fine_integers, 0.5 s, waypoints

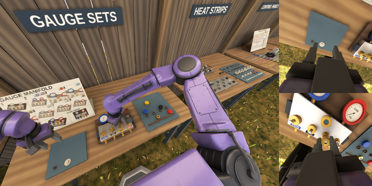R 419 -22 94, 0 0 -100, 70 -71 0, 27. L 427 305 143, 0 0 -100, 19 -98 0, 50. Base. Camera 124 -32 644, 64 -28 -72, -40 -92 0
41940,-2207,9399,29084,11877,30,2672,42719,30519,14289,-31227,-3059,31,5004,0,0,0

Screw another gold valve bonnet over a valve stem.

41965,-2159,8470,29081,11871,42,0,42699,30524,14288,-31229,-3061,31,5004,3,-1,-1
